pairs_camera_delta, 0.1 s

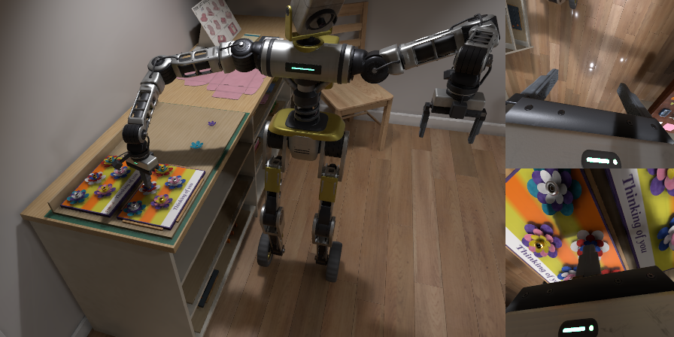R -372 52 1372, 4 78 62, -85 -31 44, 0. L 512 -89 1023, 4 78 63, 95 16 -25, 110. Base. Camera 949, -4 -77 -63

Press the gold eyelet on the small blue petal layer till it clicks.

R: position x=+1 y=+13 z=+13 rotation rx=+0.5 ry=-0.1 rz=-0.3 | L: position x=-3 y=+1 z=-2 rotation rx=+0.1 ry=+0.1 rz=-0.2 | base forward=+0 left=+0 turn_left=+0.0
